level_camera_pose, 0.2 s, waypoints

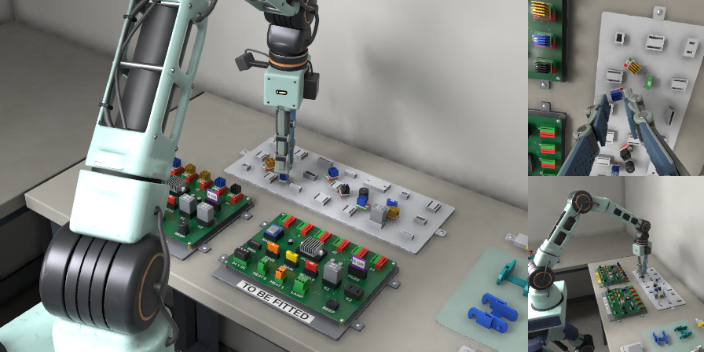R 53 695 1104, 1 100 0, 23 0 97, 22. Base. Camera 749, 1 55 83, 100 -3 0
R513674526501600500523500597022 B500500500

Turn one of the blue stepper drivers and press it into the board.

hold
